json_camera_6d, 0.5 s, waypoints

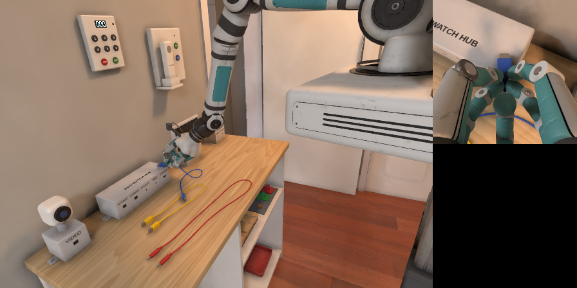R -184 75 960, -68 67 30, 61 28 74, 15, tips 0 -17 144, 19 -6 146, 6 6 145, 13 -17 94, -7 -4 144. Base. Camera 512, -9 -91 -39
{"arm": {"position": [-0.184, 0.075, 0.960], "rotation": [-0.409, -0.690, 0.597, 0.606, 0.284, 0.743], "gripper": 0.015, "thumb": [0.000, -0.017, 0.144], "index": [0.019, -0.006, 0.146], "middle": [0.006, 0.006, 0.145], "ring": [0.013, -0.017, 0.094], "little": [-0.007, -0.004, 0.144]}, "base": [0.000, 0.000, 0.000]}

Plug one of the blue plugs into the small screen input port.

{"arm": {"position": [-0.184, 0.068, 0.956], "rotation": [-0.404, -0.697, 0.593, 0.607, 0.280, 0.743], "gripper": 0.016, "thumb": [0.000, -0.021, 0.147], "index": [0.019, -0.006, 0.147], "middle": [-0.005, -0.006, 0.134], "ring": [0.013, -0.017, 0.093], "little": [0.007, 0.003, 0.134]}, "base": [0.000, 0.001, 0.000]}
